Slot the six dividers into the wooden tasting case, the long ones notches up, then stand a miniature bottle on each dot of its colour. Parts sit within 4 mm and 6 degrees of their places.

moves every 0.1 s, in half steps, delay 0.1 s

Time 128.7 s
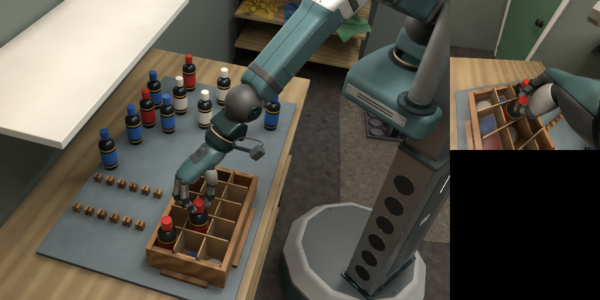C543 R493681399507598483407500464016t516530625i522561626m504562626e575581464

R500512500
hold
hold
hold
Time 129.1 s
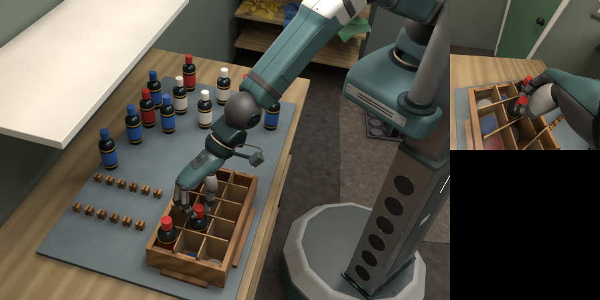C543 R493684399507598483407500464016t516530625i522561626m504562626e574582464

Rt501507498i499496499m500497499
Rt500502500i500499500m500499500
Rt500499500i500501500m500501500
Rt500497500i500503500m500503500
Rt500495500i500505500m500506500
Rt500492499i500510499m500509499
Rt500495499i500507499m500506499
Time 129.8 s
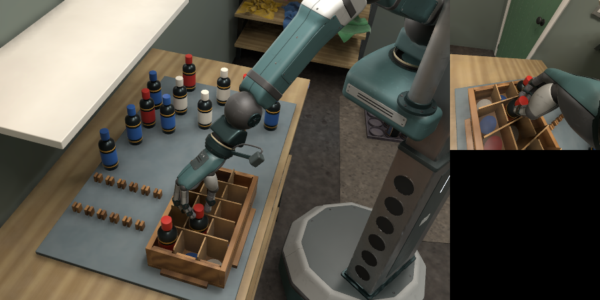C543 R493684399507598483407500464022t516527625i522564626m504565626e574582464

Rt500498500i500504500m500503500
R500498500
hold
hold
hold
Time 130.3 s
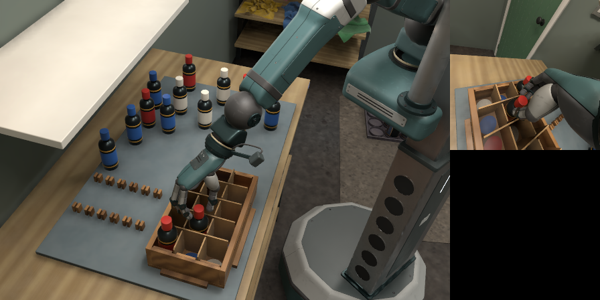C543 R493684399507598483407500464033t516523625i522571626m504571626e574582464

R502482501
R502466505
R505450521500502500500
R511446545500504500500
